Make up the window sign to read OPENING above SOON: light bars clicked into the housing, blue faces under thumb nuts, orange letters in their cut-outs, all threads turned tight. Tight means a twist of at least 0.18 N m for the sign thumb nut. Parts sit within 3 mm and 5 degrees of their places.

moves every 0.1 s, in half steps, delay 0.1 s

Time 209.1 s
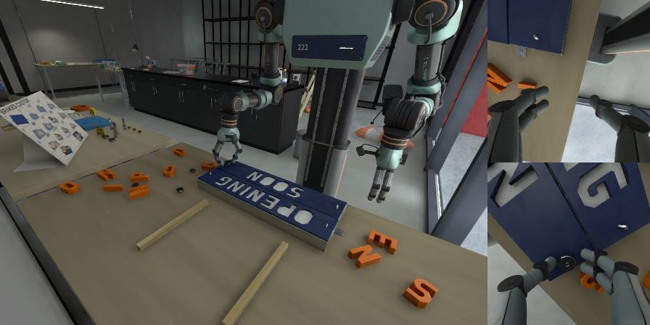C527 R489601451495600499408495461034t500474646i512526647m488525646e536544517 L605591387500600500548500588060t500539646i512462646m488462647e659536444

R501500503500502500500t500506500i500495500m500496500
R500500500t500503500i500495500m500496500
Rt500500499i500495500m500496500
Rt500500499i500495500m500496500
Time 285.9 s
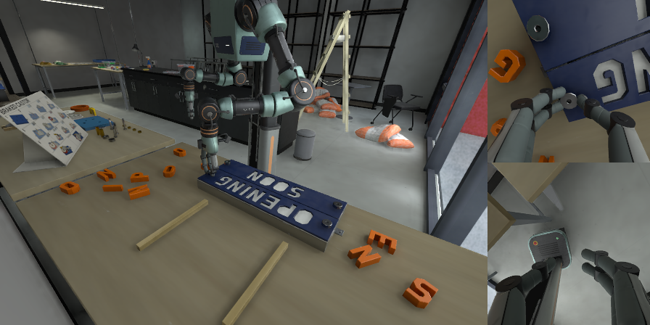C527 R427591577500600500475500597038t500472645i512527646m488527646e496539617 L474602432497600505552506415016t500519644i512488646m488486646e551534448

hold
hold
L500498500500534500500
L500498500500566500500
L500498500500572500500t500473487i500521490m500525488
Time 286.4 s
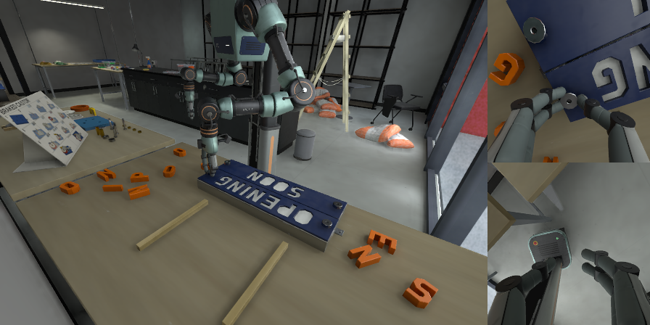C527 R428591577500600500475500597038t500472645i512527646m488527646e496539617 L473602431498600505531506405016t500520645i512487646m488486646e551535448

L502498501500564500500t500470484i500523488m500527486
L504500501500540500500t500471485i500526487m500524488
hold
Li500528486m500521489
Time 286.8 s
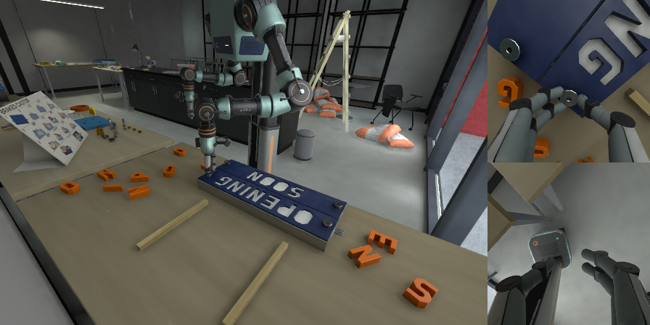C527 R427592577500600500475500597038t500472645i512527646m488527646e496539617 L473602431500600506501506400015t500519644i512485646m488490646e549535449

hold
L509498501501504498500
L509498501501520498500
L509500501498536499500
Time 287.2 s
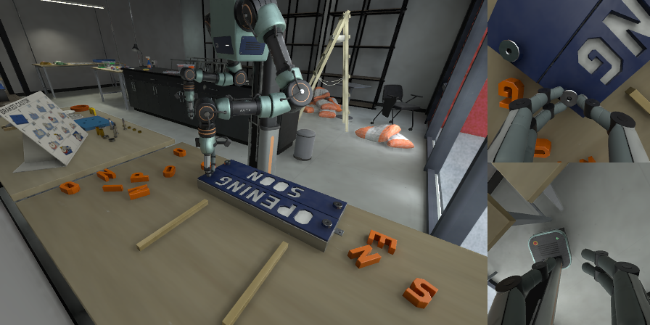C527 R427592577500600500475500597038t500472645i512527646m488527646e496539617 L472602431500600506495506400015t500519644i512484646m488491646e549536449

L509500501498540499500
L512498501500534500500i500530485m500517490
L513498499501522498500m500515492
hold
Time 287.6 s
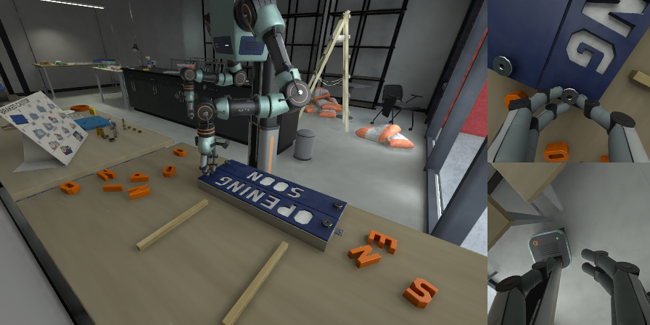C527 R427592577500600500475500597038t500472645i512527646m488527646e496539618 L472602432501600506472506404013t500519644i512484646m488495644e548536450

Lt500471485i500531484m500512494
L514500497498500499500
hold
hold
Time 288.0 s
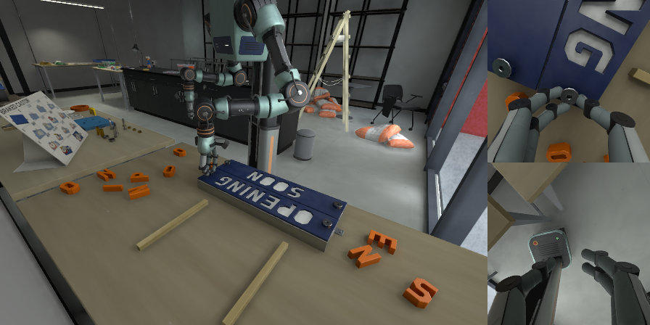C527 R427592577500600500475500597038t500472645i512527646m488527646e496539618 L472602432501600506471506404013t500519644i512484647m488495644e548537450

L506498499t500478490i500524489m500509496
L502498501t500492497i500509497m500503498
L502498501t500501500i500499500m500499500
L503494499t500502500i500498500m500498500
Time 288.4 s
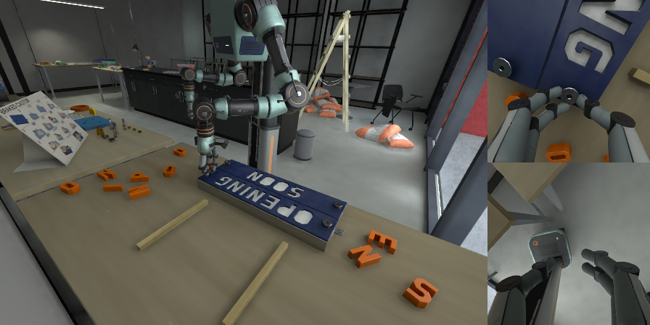C527 R428591577500600500475500597038t500472645i512527646m488527646e496539617 L472602432502600506471506404015t500520644i512482647m488495644e547538451

L500472500497498501500t500503500i500498500m500497500
L492450502497490501500t500504500i500497500m500496500
L473450504500458500500t500513501i500488500m500479502
L453462505500424500500t500517501i500484500m500473502
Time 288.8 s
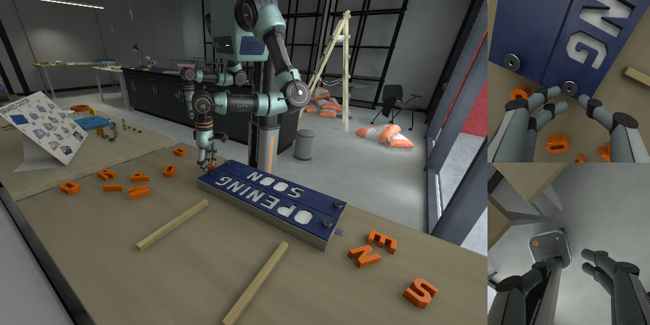C527 R428591577500600500475500597038t500472645i512527646m488527646e496539617 L469594432501600505485505401027t500526645i512477647m488488645e545537448

L441478506500410500500t500512501
L433488506500406500500t500505500m500487500
L432496508500406500500
L437498508498408499500
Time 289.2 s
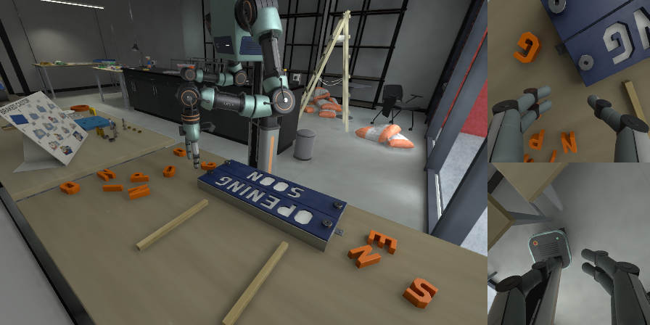C527 R427591577500600500475500597038t500472645i512527646m488527646e496539617 L457591433498600504544505410055t500537645i512465647m488466646e535542453

L438498507498408499500
L435498507500406500500
L435498507500406500500
L435498507498406499500
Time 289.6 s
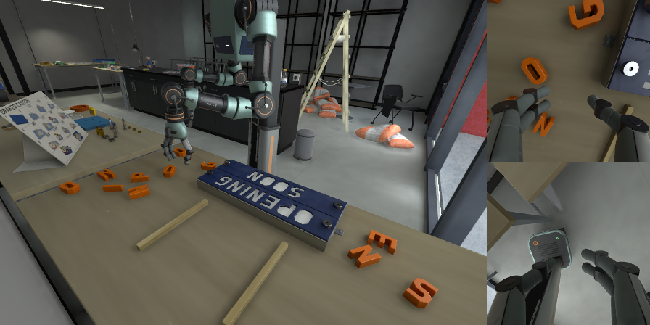C527 R427591577500600500475500597038t500472645i512527646m488527646e496539617 L442591434497600502591504460056t500537645i512464647m488465646e519547461

L436498505498408499500
L436498505499408502500
L438498507499408502500
L435498507500406500500
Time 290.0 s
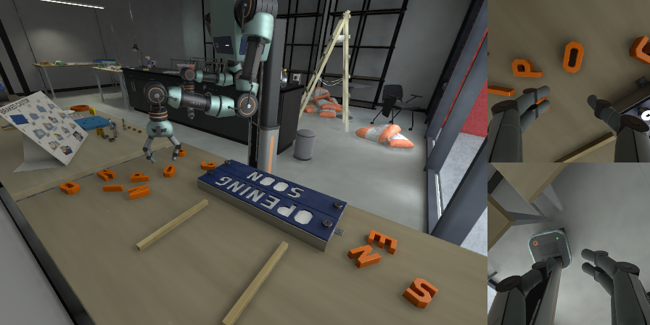C527 R427591577500600500475500597038t500472645i512527646m488527646e496539617 L428592435497600499596503528056t500537645i512464647m488465646e503547467

L437500508500406500500
L437502508500406500500
L438508507500406500500
L439514505499408502500
